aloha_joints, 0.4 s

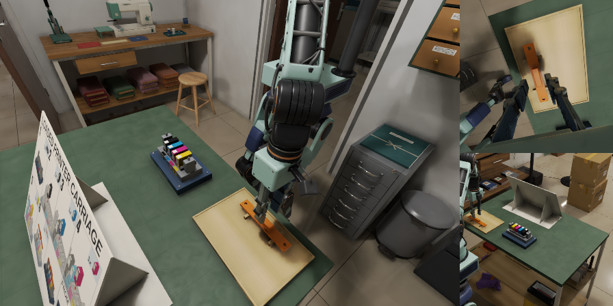R joints -29 49 10 85 -11 47 -45, 490 332 86, 0 -1 -100, 100 -3 0, 40. Torso joints 419. Base. Camera 771 513 530, -49 -58 -65, -78 62 4
[-0.512, 0.858, 0.175, 1.492, -0.193, 0.812, -0.781, 0.29, 0.419, 0.000, 0.000, 0.000]

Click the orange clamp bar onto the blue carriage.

[-0.520, 0.861, 0.155, 1.506, -0.167, 0.776, -0.802, 0.29, 0.418, 0.000, 0.000, 0.000]
